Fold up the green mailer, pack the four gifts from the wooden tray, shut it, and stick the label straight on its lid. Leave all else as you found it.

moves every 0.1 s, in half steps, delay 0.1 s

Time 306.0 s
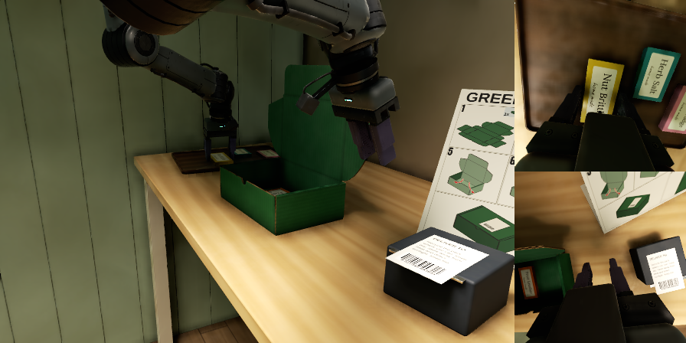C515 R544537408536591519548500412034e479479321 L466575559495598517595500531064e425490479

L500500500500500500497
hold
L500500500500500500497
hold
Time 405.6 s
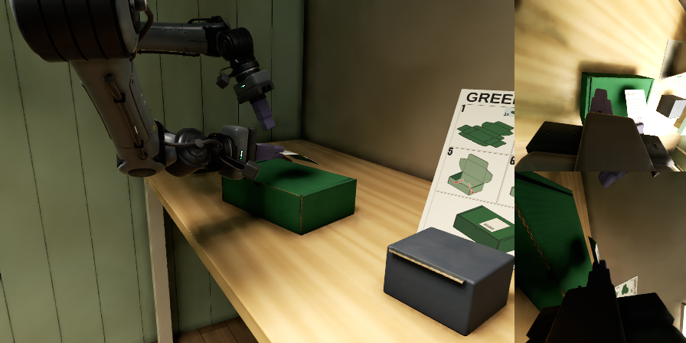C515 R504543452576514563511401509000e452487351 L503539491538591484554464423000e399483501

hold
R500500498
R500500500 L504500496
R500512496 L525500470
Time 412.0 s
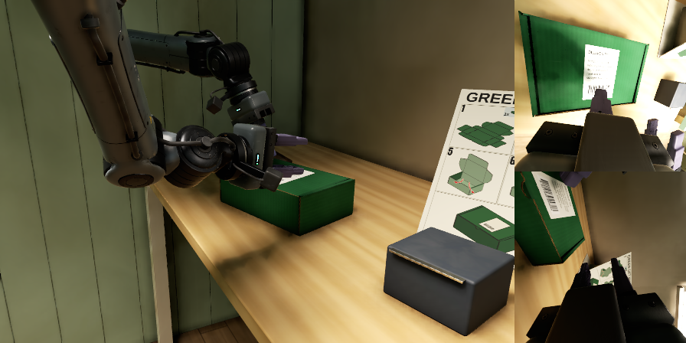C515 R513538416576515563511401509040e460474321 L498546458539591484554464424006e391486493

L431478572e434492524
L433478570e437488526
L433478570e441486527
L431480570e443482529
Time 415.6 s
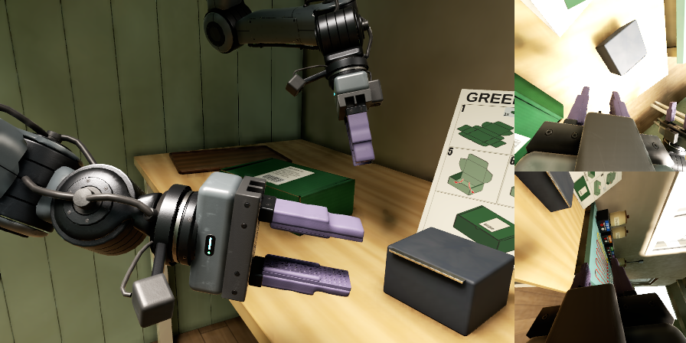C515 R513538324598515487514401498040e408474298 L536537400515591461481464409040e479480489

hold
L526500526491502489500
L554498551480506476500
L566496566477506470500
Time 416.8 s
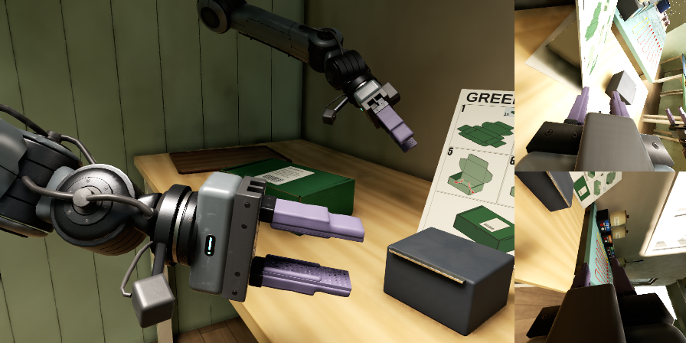C515 R513538324598515487514401498040e408474298 L568536431545553428449449431040e476468509

L570524508480506474500
L542518498488502483500
L512506499
L498502502500500500500
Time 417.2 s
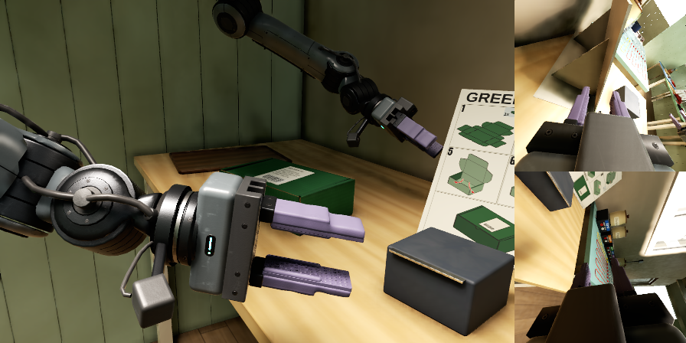C515 R514538324598514487514401498040e408474298 L580539433549536421439450439040e483471503

hold
L505500494500500500490
L510506475
L520512456
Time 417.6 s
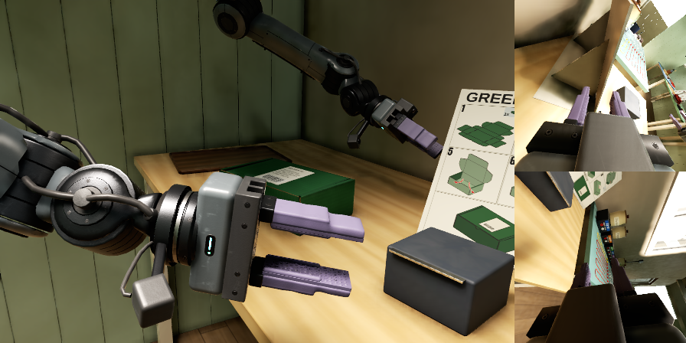C515 R513538324598515487514401498040e408474298 L581540432549536421439450439040e484472502

L529516450
L528518454
L521516466
L516512475
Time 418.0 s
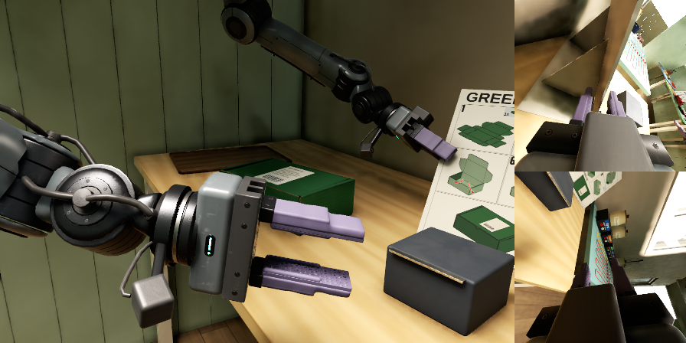C515 R513538324598515487514401498040e408474298 L586543422549536421439450439030e491476494

L507506487
L502502496
hold
L500500500500500500470
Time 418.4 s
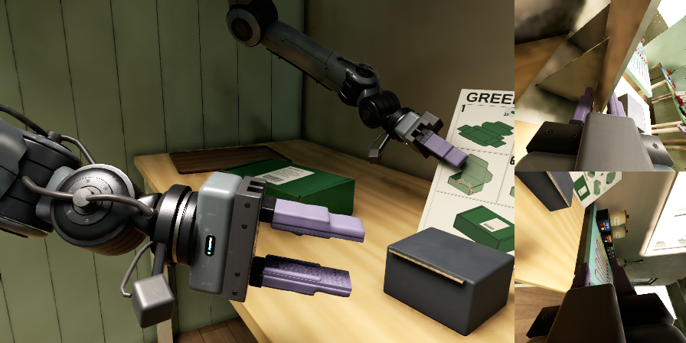C515 R513538324598515487514401498040e408474298 L588544420549536421439450439030e492476492

hold
hold
hold
hold
hold
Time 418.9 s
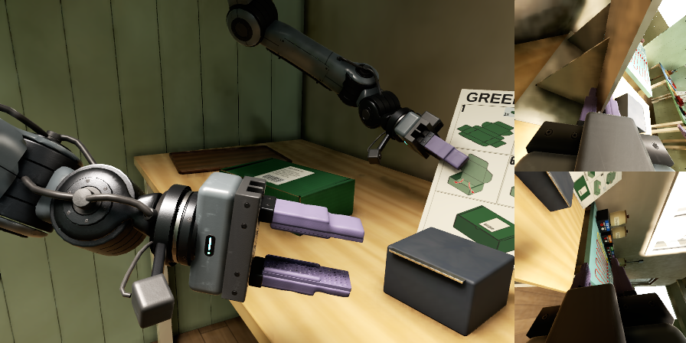C515 R513538324598515487514401498040e408474298 L588544419549536421439450439007e492476492

hold
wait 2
L500500500500502500500
L502500500500504500500
L502500498500508500500
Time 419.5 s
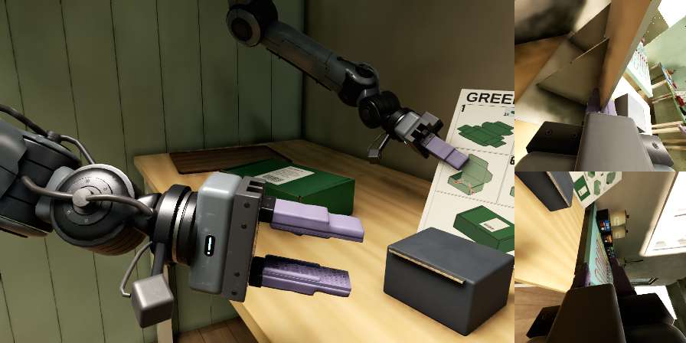C515 R513538324598515487514401498040e408474298 L588544420549536421439450439007e493476492

L502500496500512500500
L500500496500514500500
L502500496500514500500
L502500496498514500500
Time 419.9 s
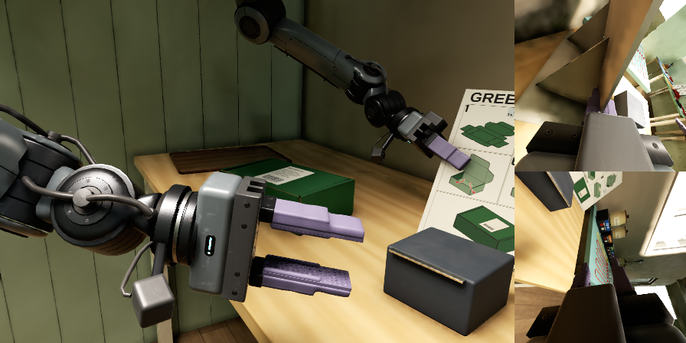C515 R513538324598515487514401498040e408474298 L588544419542537417434450444007e499474492

L502500498498512500500
L500500496498512500500
L501500494498512500500
L502500496498512500500
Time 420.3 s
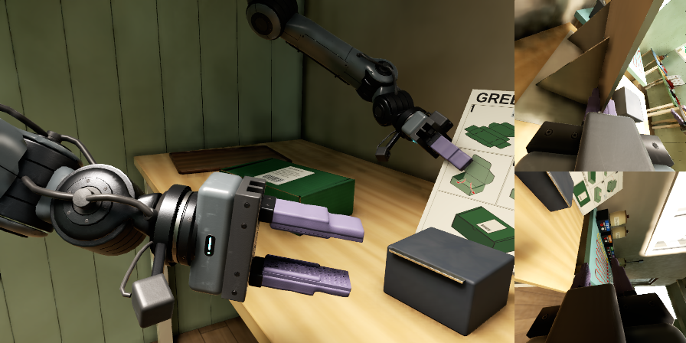C515 R513538324598515487514401498040e408474298 L589544418534537414429450451007e505472491

L502500496498512500500
L500500496498514500500
L500500496498512500500
L500500498498510500500
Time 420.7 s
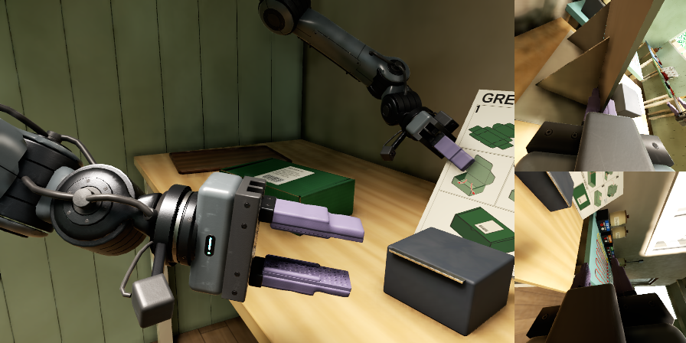C515 R514538324598514487514401498040e408474298 L589544418526537411425450457007e512469489

L500498498498508500500
hold
hold
hold
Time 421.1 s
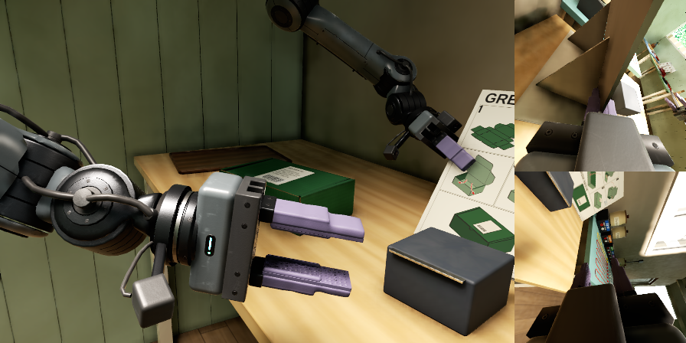C515 R513538324598515487514401498040e408474298 L589544418524537410424450459007e515468488

hold
L498498498
L496498498
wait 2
L500496500
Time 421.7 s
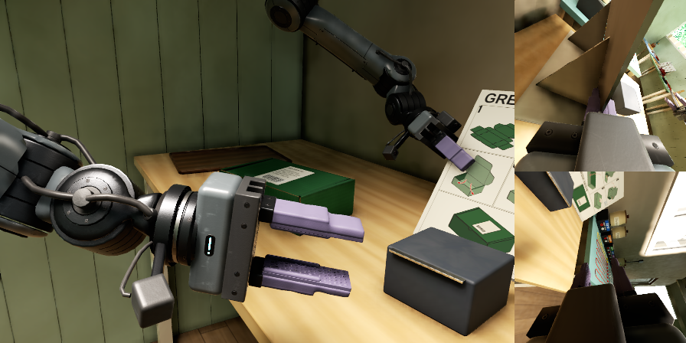C515 R513538324598515487514401498040e408474298 L589544417523537410424450459007e514468488

hold
L500498500498500500538
hold
hold
hold
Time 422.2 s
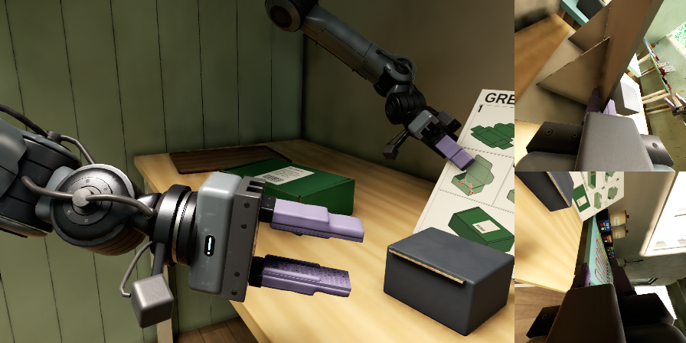C515 R513538324598515487514401498040e408474298 L589544417523537410424449459008e514468488

hold
hold
hold
hold
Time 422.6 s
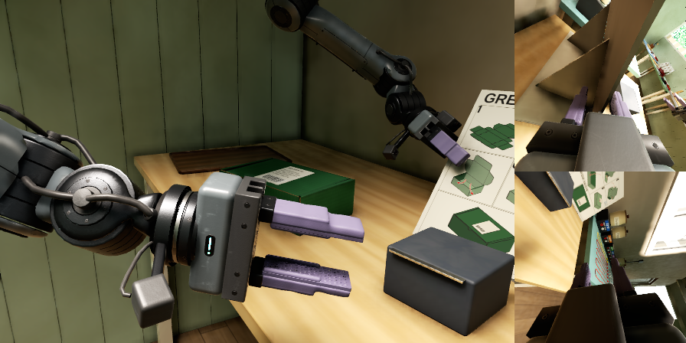C515 R513538324598515487514401498040e408474298 L589544417523536410424449460045e514468488

L497498506
L491486537
L482472571
L476464588
L470460582500500500525
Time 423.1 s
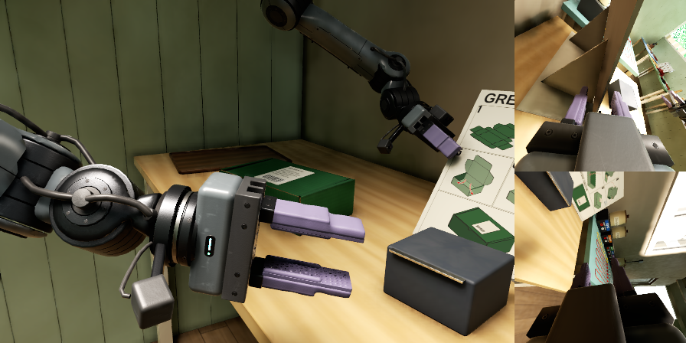C515 R513538324598515487514401498040e408474298 L586540428523537410424449460045e508465499

L453456548
L432452514
L421454489
L422456475
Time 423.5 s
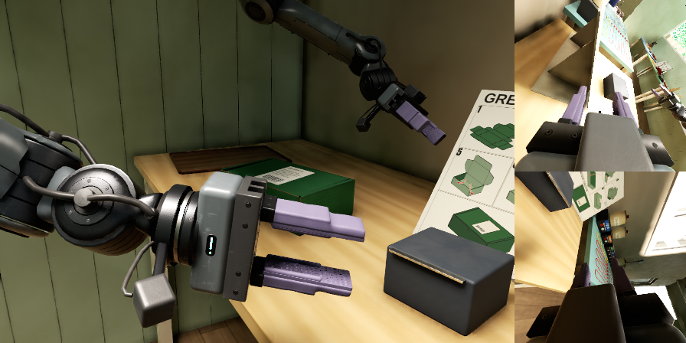C515 R513538324598515487514401498040e408474298 L574530436523537410424450459065e492462512

L423456469
L421454467
L421454469
L421456469
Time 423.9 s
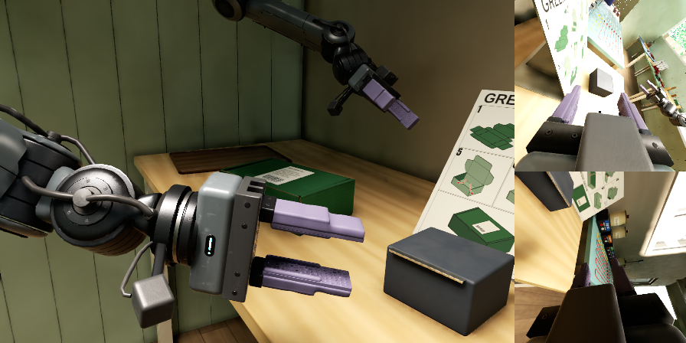C515 R513538324598515487514401498040e408474298 L557520430524537410424450459070e475458518

L421456467498502500500
L426458469
L455474482
L486490495
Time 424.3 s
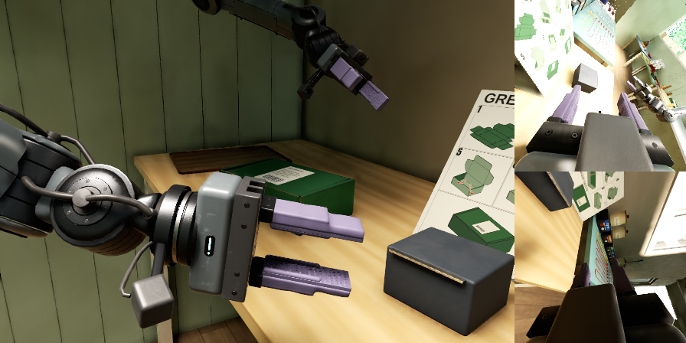C515 R513538324598515487514401498040e408474298 L540511424523537410424449460070e464454521

hold
hold
L498502500
hold
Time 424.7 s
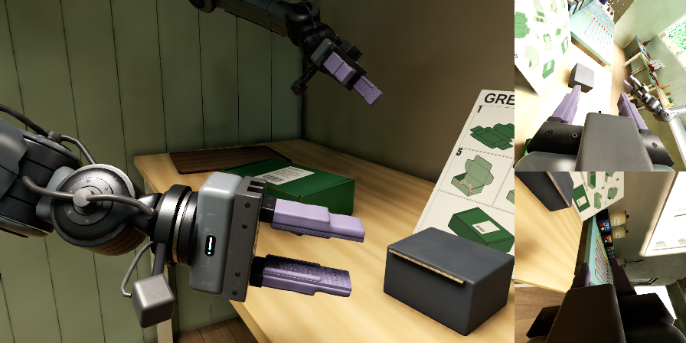C515 R513538324598515487514401498040e408474298 L540510423523536410423449460070e464454521

L500502502
L500504502
hold
hold
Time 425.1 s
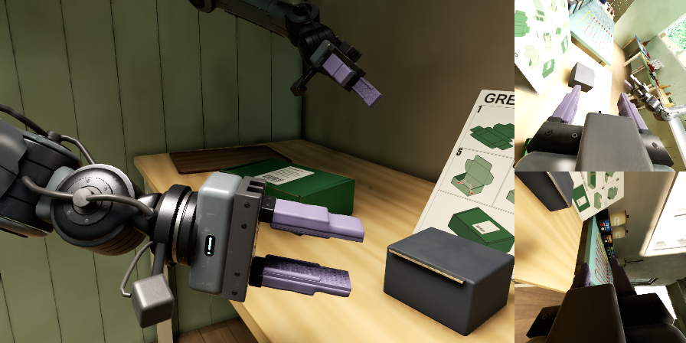C515 R513538324598515487514401498040e408474298 L540511424523536410423449460070e464454521

hold
hold
hold
hold
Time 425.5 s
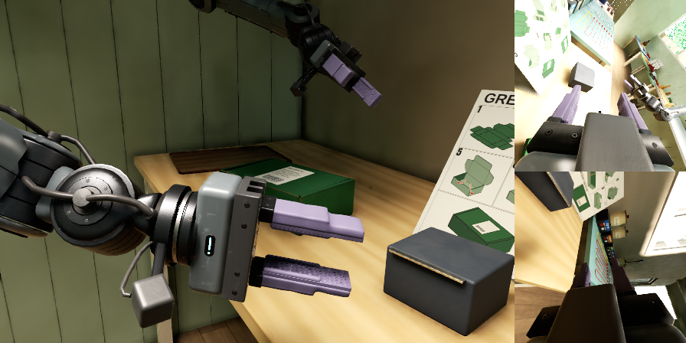C515 R513538324598515487514401498040e408474298 L540511424523536410423449460070e464454521

hold
hold
hold
hold
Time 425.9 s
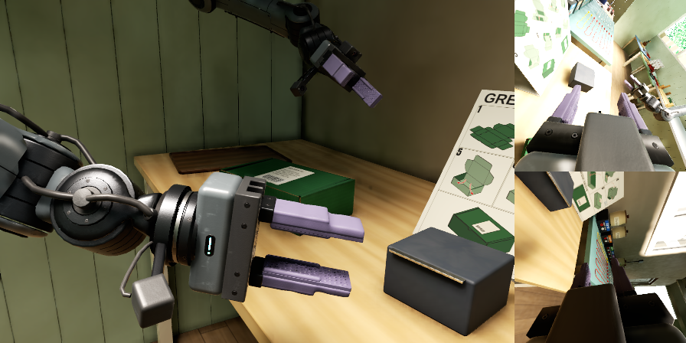C515 R513538324598515487514401498040e408474298 L540511424523536410423449460070e464454521

done
